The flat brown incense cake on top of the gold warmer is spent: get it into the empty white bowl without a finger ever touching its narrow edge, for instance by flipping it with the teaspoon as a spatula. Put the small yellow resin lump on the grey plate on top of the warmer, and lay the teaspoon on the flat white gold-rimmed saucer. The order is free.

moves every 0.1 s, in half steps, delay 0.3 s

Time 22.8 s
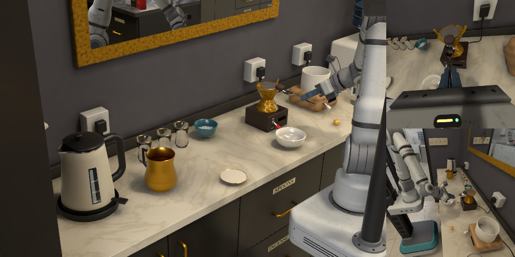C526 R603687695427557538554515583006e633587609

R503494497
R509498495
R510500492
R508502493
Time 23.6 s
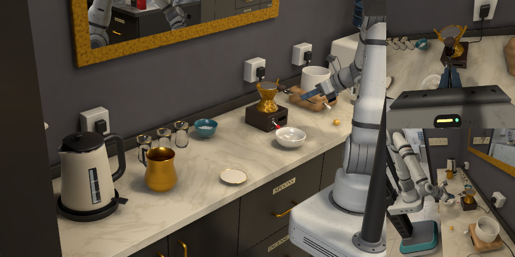C526 R604687694427557538554515583006e633587609

R488508508
R486506509
hold
hold
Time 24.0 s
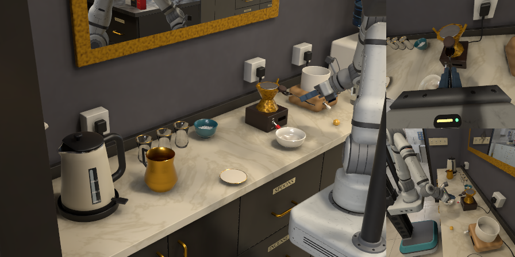C526 R603689696427557537554515583006e633588611

R500500500
R500500500
R500500500
R507498495
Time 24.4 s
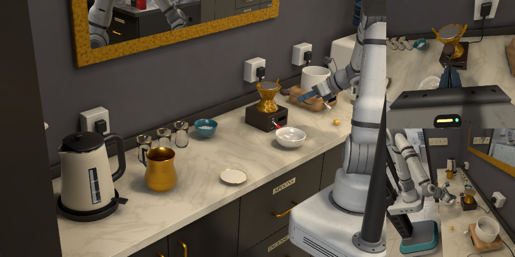C526 R601689696427557538554515583006e633588612

R513496489
R518492485
R522488484
R526484483
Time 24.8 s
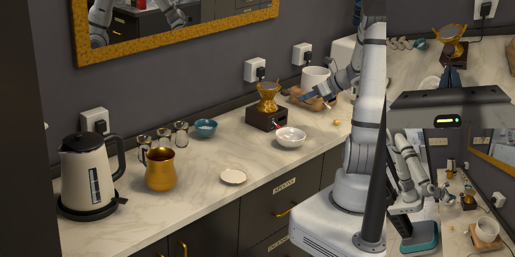C526 R602689696427557538554515583006e633588612

R526486478500498500500
R516498473499494498500
R503520467499488498500
R495538455499482496500
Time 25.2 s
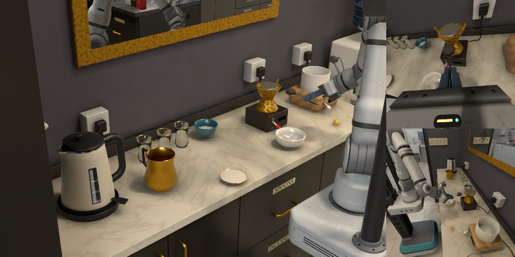C526 R607687693427557538554515583006e634587608

R494548445497478497500
R495554436497474497500
R494558434497472497500
R493556437498474494500
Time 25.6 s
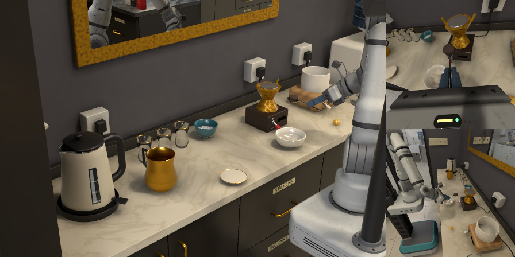C526 R608692683425559529545515588006e635587609

R495548443498478494500
R497538455499482496500
R498526469497486499500
R499514484
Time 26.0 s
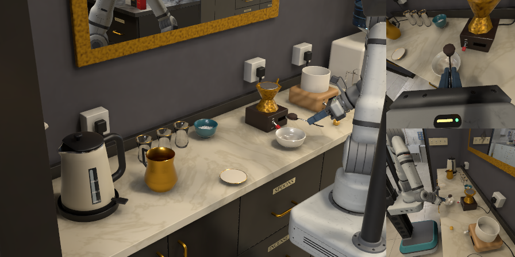C526 R606704671423562514529515594006e637589614

hold
hold
hold
hold
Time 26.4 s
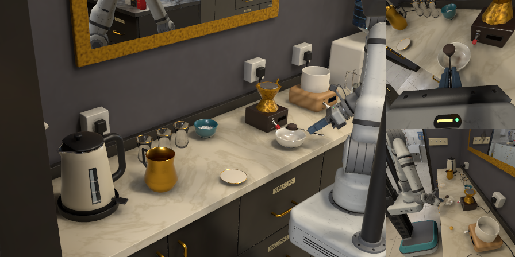C526 R606707666423563509523515596006e638590617

hold
R501508502497500486500
R500514506493500473500
R500516506490500465500
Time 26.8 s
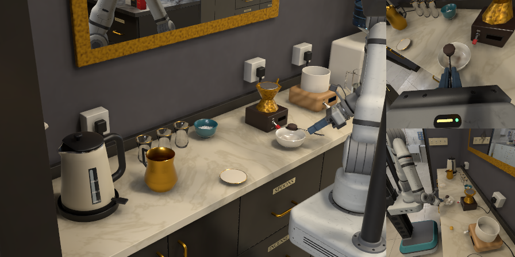C526 R606707666423563509524516596006e638590617

R499512504489500463500
R499508504489500462500
R497502503491500461500
R497498503491500461500
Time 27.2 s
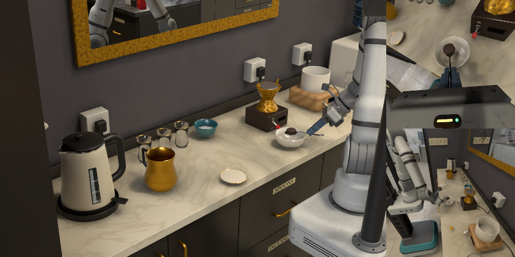C526 R606710667438578505527516595006e633588613

R496494501489500462500
R494490502487500462500
R494488502487500464500
R502486499491500467500
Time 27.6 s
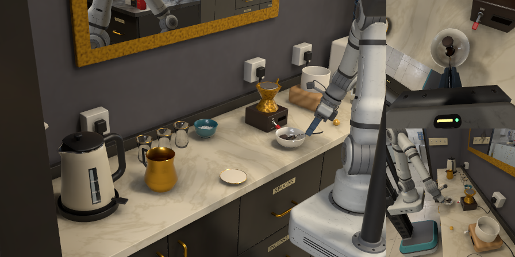C526 R605710668461592498531515594006e627586608

R509486497493500475500
R517486494497500484500
R521482495497500492500
R521470495
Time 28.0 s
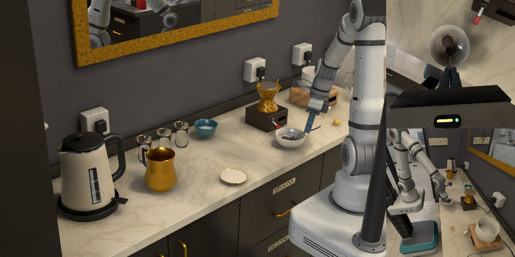C526 R605708668483598492534514593006e624586606

R519458493501500502500
R513452495502500506500
R508454497501500508500
R504472499500500506500
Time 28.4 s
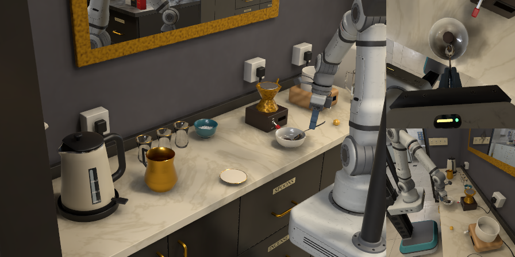C526 R609702667486599491534513593006e625585601

R500490500
hold
hold
R483504487499494504500
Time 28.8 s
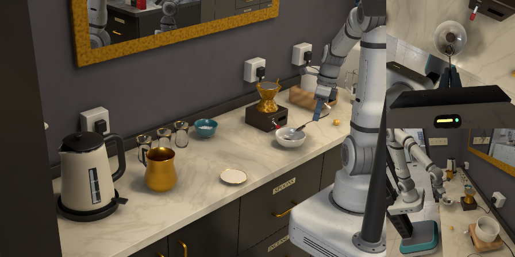C526 R611696666482598492534514593006e626584596

R461508473498488511500
R436514457496482518500
R422518447496478525500
R414520441495474527500
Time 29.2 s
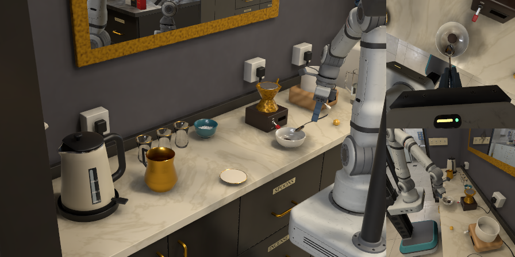C526 R607697664479597491530516594006e626584595

R411520438495472527500
R410520436493472528500
R409520434493472528500
R407520433495472527500
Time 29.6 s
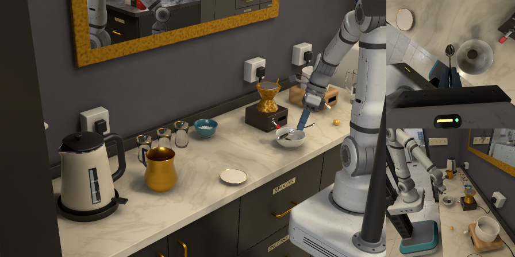C526 R590701652466592482510522597006e624584595

R407520433495470527500
R407520433497470527500
R407520433496470525500
R406522431498470524500
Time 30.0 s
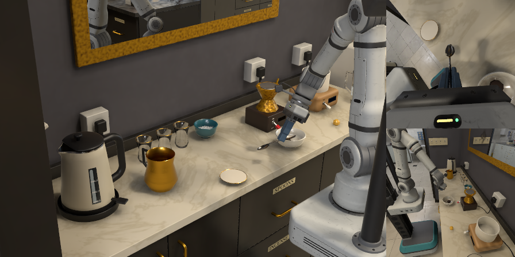C526 R572705639454584471486526596006e620585600

R406522431498470524500
R412522435500472523500
R418518440501476521500
R437514452501482516500
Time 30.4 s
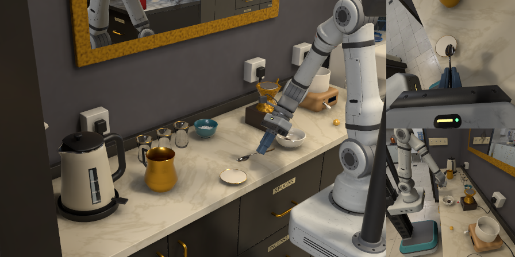C526 R553709625449576459462523590006e611587606

R457510468502488512500
R478504486
hold
R499500498
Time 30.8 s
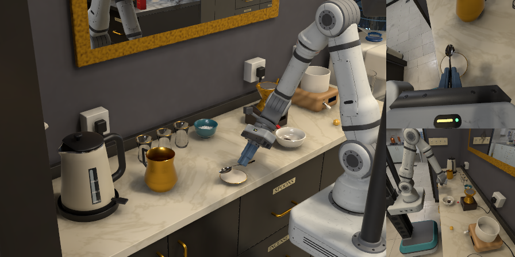C526 R540713615447570453448517584006e602590609

hold
R500502500500498500500
R501514502501498502500
R501526504503500501500
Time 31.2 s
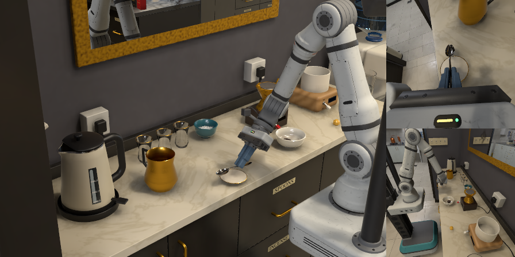C526 R539713614446570452448516584006e601591609

R501528504
R501520502
R500510500
hold
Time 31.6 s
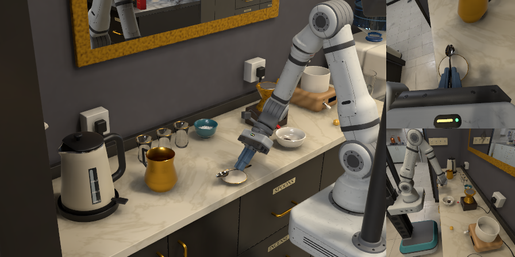C526 R539716615446570453447515583006e599592612

hold
R500502500
hold
hold
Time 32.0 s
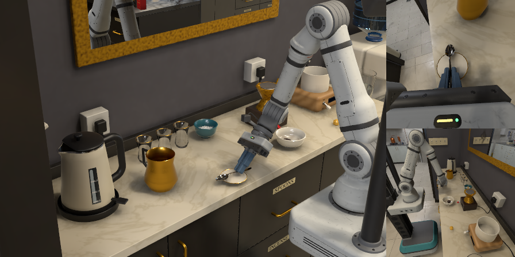C526 R539718615446570453447515584006e597593614

hold
R500502500500500500510
hold
R500500500
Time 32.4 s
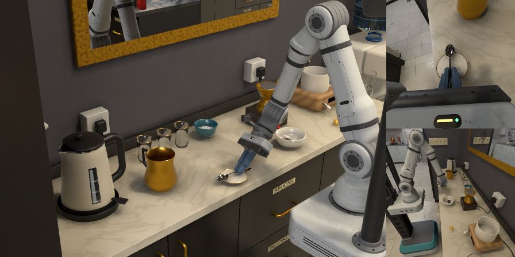C526 R539718615446570453447515583006e597593614

hold
R500496500
R500482500
R502470499
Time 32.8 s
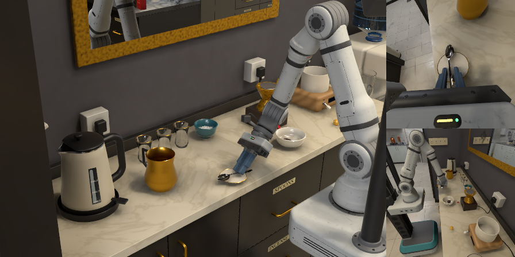C526 R539719615446570453447515583016e597593614

R502474499
hold
hold
hold
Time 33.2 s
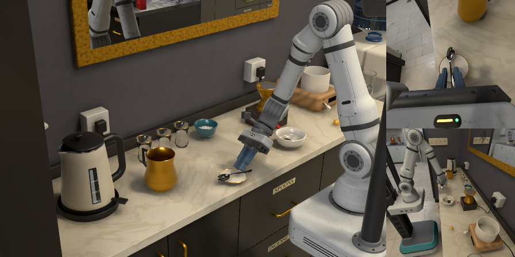C526 R539714615446570453447515583016e600591611

R489504493511500502500
R478508486523500505500
R476510481527500505500
R480510484525502504500
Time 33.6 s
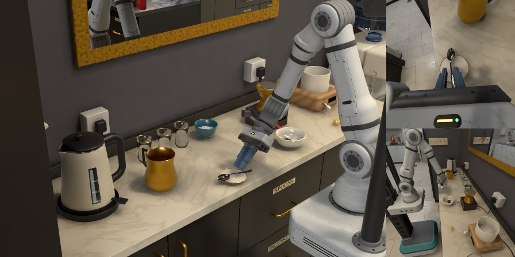C526 R538715615446571455447513584016e600591610

R488512491516502503500
R494514496
hold
R500504500
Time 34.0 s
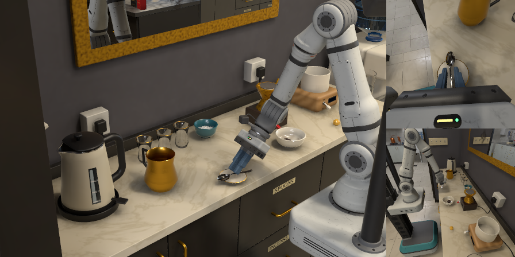C526 R534717611443575467447498585016e600590604

hold
hold
R500500500500500500484
hold
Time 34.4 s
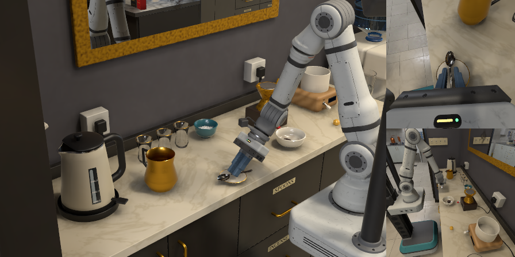C526 R534718611443575467447497585016e598590605

R499500498
hold
hold
hold
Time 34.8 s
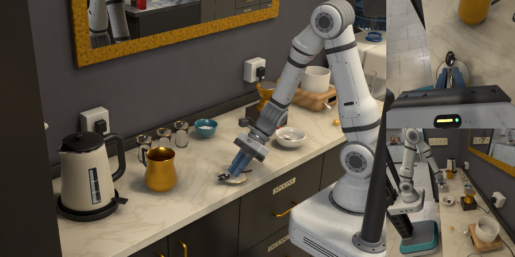C526 R534718611443575467447497585007e598590605

hold
hold
R500498500490500495500
R501496502482500489500
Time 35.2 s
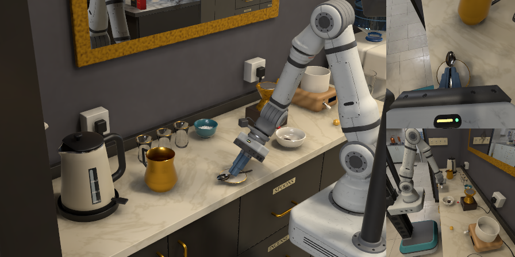C526 R534718611443575467447497585004e598590605

R499498504476500485500
R499500503476500487500
R499502503484500491500
R500502500
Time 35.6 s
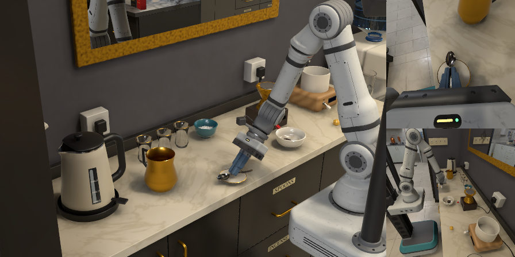C526 R534718611448575460448509585004e597591607

hold
hold
hold
R500500500501500502510
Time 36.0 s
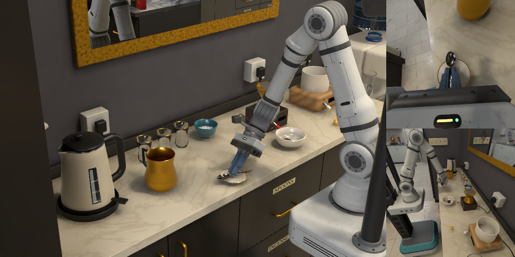C526 R534718611451574454448517584004e595592610

hold
R500500500500500500500
hold
R500496500
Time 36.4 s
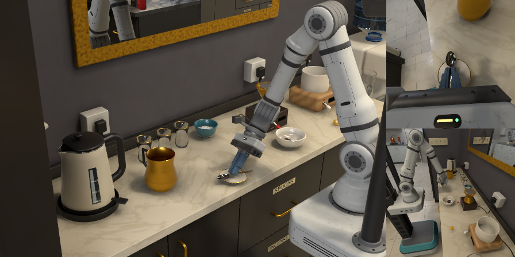C526 R534718611450574455448517584008e595592610

R505478502
R508462506
R508468506
hold
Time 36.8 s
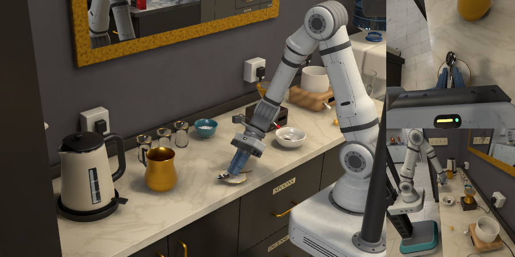C526 R534717612450574454448517584014e596592609

hold
hold
R514494516500504500538
R528490537501512502500
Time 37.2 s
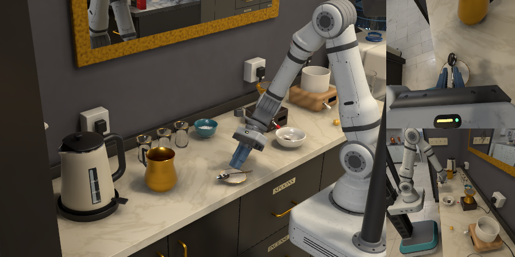C526 R535713612450574454448517584014e600590606

R544484561503520501500
R557482578504526501500
R563478588504530501500
R566478593504530501500
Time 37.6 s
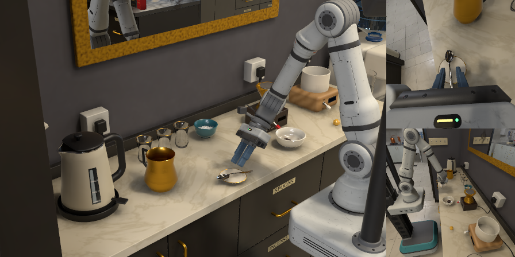C526 R540711619446574459454516588035e604589607

R566478593504530501500
R566478593506532500500
R570480592506532500500
R574482591504532501500
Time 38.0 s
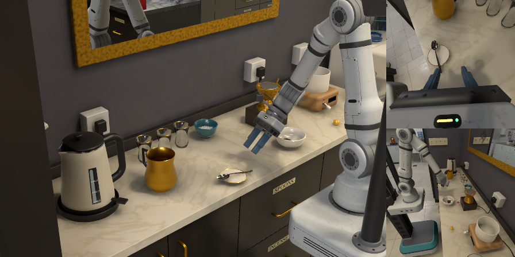C526 R553706638439574473473513595052e614587606

R578488589504530499500
R582492588504530499500
R585494585506532500500
R587498580504532501500
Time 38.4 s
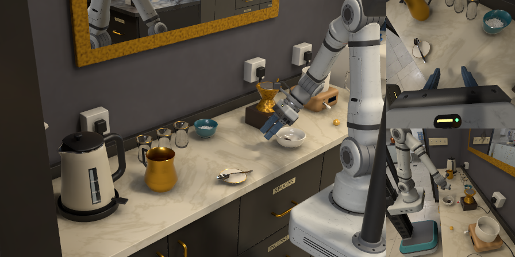C526 R568703656434574489495510599052e621586607

R590500577504532501500
R592504576504530501500
R596508570506530500500
R598512568506530498500
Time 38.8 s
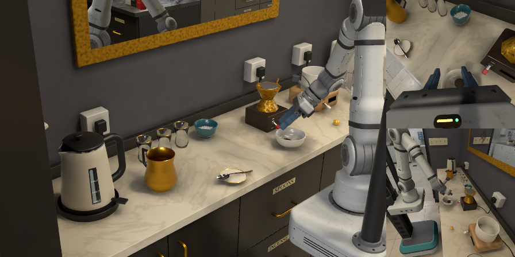C526 R585702672433574505516507598052e626587610

R600514563504530499500
R602516562504528501500
R603518559504528501500
R603518557504528501500
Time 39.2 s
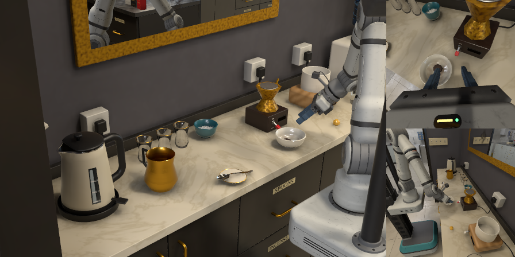C526 R602704685435574520534504594052e631589614

R602520556504528501500
R602520556504528501500
R599520554504528499500
R591516549504526499500
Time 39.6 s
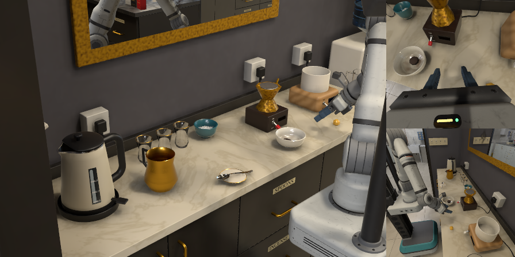C526 R626708698440572535553502585052e642593622

R570512537504520499500
R547508526502514499500
R524504513
hold
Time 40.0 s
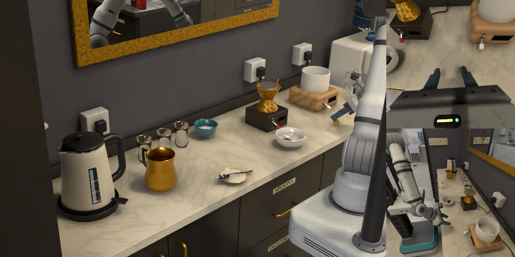C526 R644711708447571547567500574052e650597628

hold
hold
hold
R495516510
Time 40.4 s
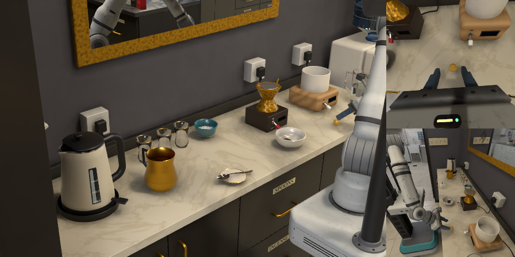C526 R647712710449571549569500572052e651598629

R488534521
R486542526
R486538522
R488530515
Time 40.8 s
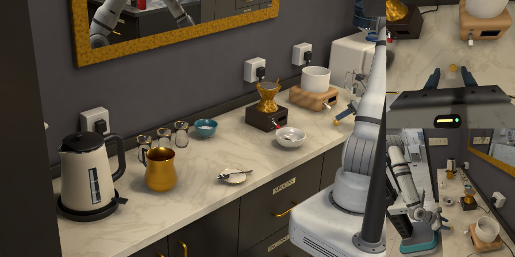C526 R646715712449571549569500572052e651600631

R491522512
R494512506
hold
hold
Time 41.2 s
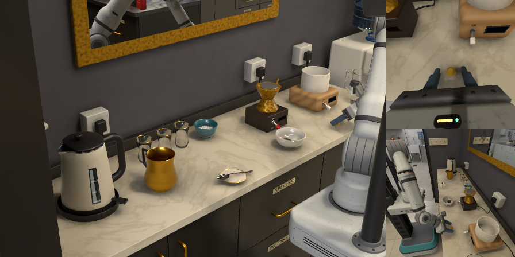C526 R643721715449571548569500573052e652604637

hold
R500500500500500500471
hold
hold
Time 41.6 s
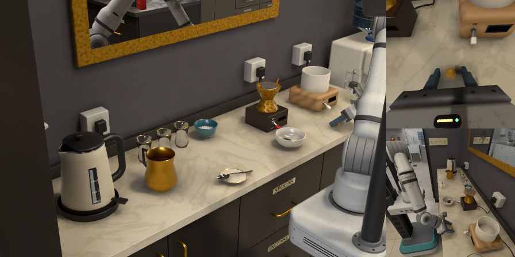C526 R643722716449571549569500572052e652604638

hold
hold
hold
hold
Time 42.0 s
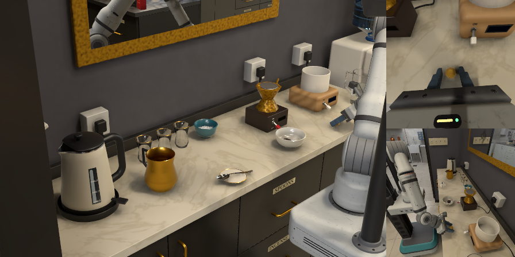C526 R643722716449571549569500572032e652604638

hold
hold
hold
R500476500500502500500
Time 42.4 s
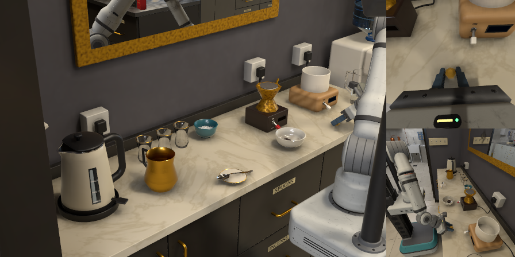C526 R643722716449571549569500572027e652604638

R498452501
R485428501501504497500
R466422501501504496500
R441420500
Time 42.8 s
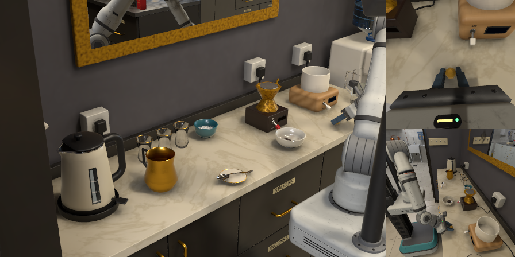C526 R643717716449571549570500572027e651602635

R421424498499500496500
R413428499
R411428499501500497500
R413428499504500499500
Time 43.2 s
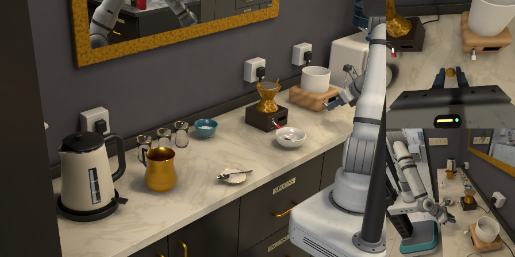C526 R634704715452572550571498570027e644595627

R413428499
R411430501504498501500
R409432500505498502500
R404436499
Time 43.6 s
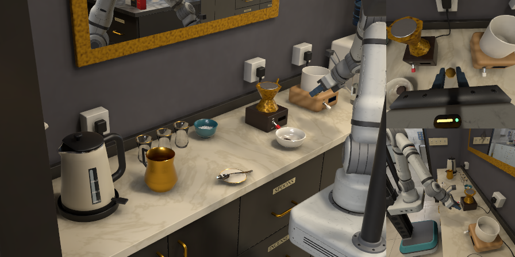C526 R614687715453572551571496570027e632588612

R400444499504498505500
R398466499499498504500
R402488498496496506500
R419502499495496504500
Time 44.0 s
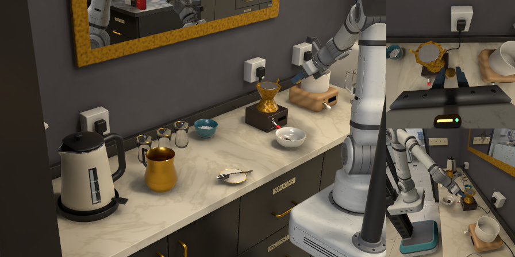C526 R595674715452570553570495571027e626586604

R442506499494498502500
R470504498
hold
hold
